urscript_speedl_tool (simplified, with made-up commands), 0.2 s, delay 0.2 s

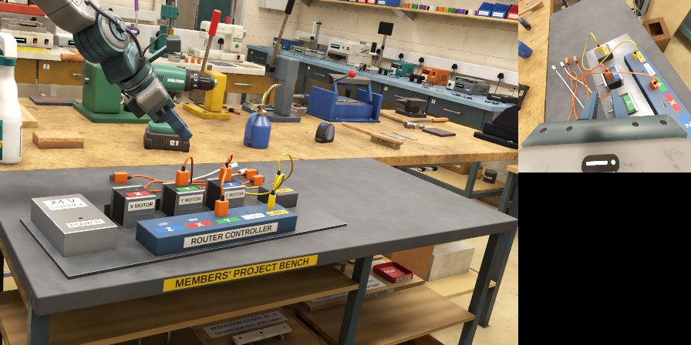R -109 234 1004, 61 69 40, 39 18 -90, 24. Base. Camera 398, 4 28 96, 99 -15 0

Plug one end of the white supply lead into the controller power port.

speedl(in_tool([0.040, -0.136, 0.057, -0.14, 0.06, 1.56]), a=5)
rq_move(200)
set_base([0.000, 0.000, 0.00])
